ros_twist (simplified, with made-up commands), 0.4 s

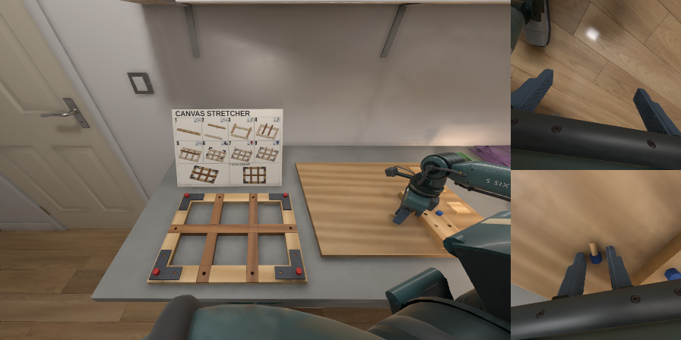R 280 -586 862, 0 0 -100, 48 -88 0, 28. L 21 369 402, 1 -1 -100, -1 100 -1, 110. Base. Head -20 39. Camera 110 -29 1342, 73 -27 -63, -34 -94 0

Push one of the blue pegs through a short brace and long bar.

right_twist: {linear: {x: 0.000, y: 0.000, z: 0.032}, angular: {x: 0.00, y: 0.00, z: 0.00}}
right_gripper: {position: 0.030}
left_twist: {linear: {x: 0.000, y: 0.000, z: 0.000}, angular: {x: 0.00, y: 0.00, z: 0.00}}
left_gripper: {position: 0.110}
cmd_vel: {linear: {x: 0.000, y: 0.000}, angular: {z: 0.000}}
head: {pan: 0.00, tilt: 0.00}
